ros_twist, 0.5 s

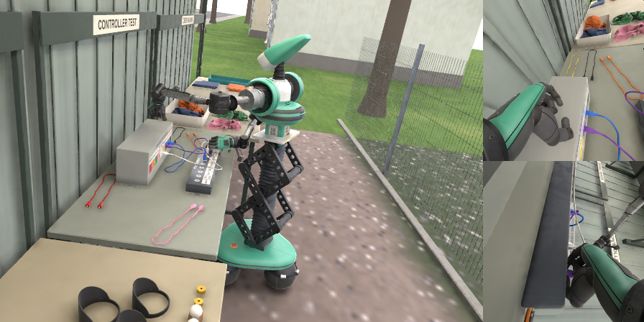R 315 205 880, 93 18 -32, -8 95 31, 1, tips 11 36 105, 18 57 108, 7 46 61, -10 44 54, -22 43 50. L 484 412 1041, -16 -26 -95, -87 50 1, 14, tips 17 -26 106, 17 -68 108, 6 -43 74, -10 -41 66, -21 -39 60. Base. Camera -731 2049 1646, 38 -85 -36, -88 -45 13

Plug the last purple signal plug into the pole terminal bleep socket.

right_twist: {linear: {x: -0.002, y: -0.002, z: -0.006}, angular: {x: 0.00, y: 0.00, z: 0.00}}
right_gripper: {position: 0.000}
right_thumb: {thumb_x: 0.004, thumb_y: 0.026, thumb_z: -0.018}
right_index: {index_x: 0.004, index_y: -0.022, index_z: -0.022}
right_middle: {middle_x: 0.000, middle_y: -0.002, middle_z: 0.003}
right_ring: {ring_x: 0.000, ring_y: 0.000, ring_z: 0.004}
right_little: {little_x: -0.001, little_y: 0.000, little_z: 0.002}
left_twist: {linear: {x: 0.000, y: 0.000, z: 0.000}, angular: {x: 0.00, y: 0.00, z: 0.00}}
left_gripper: {position: 0.015}
left_thumb: {thumb_x: 0.000, thumb_y: 0.000, thumb_z: 0.000}
left_index: {index_x: 0.000, index_y: 0.000, index_z: 0.000}
left_middle: {middle_x: 0.000, middle_y: 0.000, middle_z: 0.000}
left_ring: {ring_x: 0.000, ring_y: 0.000, ring_z: 0.000}
left_little: {little_x: 0.000, little_y: 0.000, little_z: 0.000}
cmd_vel: {linear: {x: 0.000, y: 0.000}, angular: {z: 0.000}}
